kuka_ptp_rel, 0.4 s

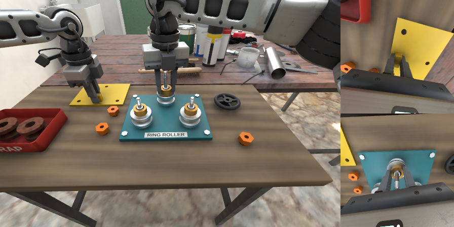R joints 106 7 -94 70 -74 93 -129, 482 12 868, 0 0 -100, 21 -98 0, 31. L joints 111 44 -110 87 -75 85 -49, 497 244 823, 0 0 -100, 100 2 0, 15. Torso joints 221. Base. Head 0 43. Camera 123 0 1099, 73 0 -68, 0 -100 0

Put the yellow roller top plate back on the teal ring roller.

R: PTP_REL {A1 0.09, A2 0.25, A3 0.05, A4 0.49, A5 0.00, A6 -0.07, A7 0.24}
R: GRIP(0.0)
L: PTP_REL {A1 2.86, A2 -0.06, A3 1.64, A4 -0.60, A5 1.69, A6 3.88, A7 -0.17}
L: GRIP(0.3)
